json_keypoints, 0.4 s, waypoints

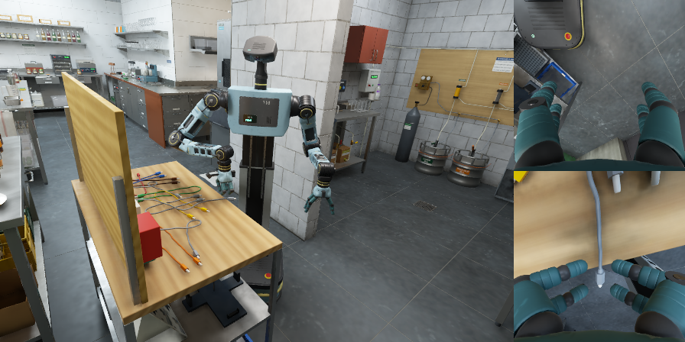R 275 -141 881, -1 1 -100, -90 -44 1, 26, tips 19 -21 109, 19 21 109, -19 22 109, -19 -22 110. L 272 340 834, 0 0 -100, 0 100 0, 112, tips 19 66 131, 19 -66 131, -19 -66 131, -19 66 131. Base. Camera 1507 61 1540, -92 -3 -39, -6 100 5
{"right": {"points": [276.2, -141.3, 1000.7, 295.9, -130.5, 880.5, 254.3, -150.6, 880.8], "thumb": [18.6, -20.9, 109.2], "index": [18.6, 21.5, 109.2], "middle": [-18.6, 21.6, 109.3], "ring": [-18.6, -22.4, 109.5]}, "left": {"points": [271.9, 339.4, 954.3, 271.6, 405.6, 834.4, 271.6, 273.9, 834.1], "thumb": [18.6, 66.0, 131.1], "index": [18.6, -66.1, 131.0], "middle": [-18.6, -66.1, 131.1], "ring": [-18.6, 66.0, 131.1]}, "base": [0.0, 0.0, 0.000]}

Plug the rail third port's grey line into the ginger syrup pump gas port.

{"right": {"points": [275.8, -148.3, 965.6, 291.2, -138.9, 845.7, 259.3, -154.0, 845.6], "thumb": [18.6, -15.7, 107.1], "index": [18.6, 14.2, 106.0], "middle": [-18.6, 14.3, 106.2], "ring": [-18.6, -14.5, 106.3]}, "left": {"points": [272.0, 339.3, 954.2, 271.6, 405.6, 834.5, 271.6, 273.9, 834.0], "thumb": [18.6, 66.1, 131.0], "ring": [-18.6, 66.1, 131.0]}, "base": [-0.1, 0.1, 0.000]}
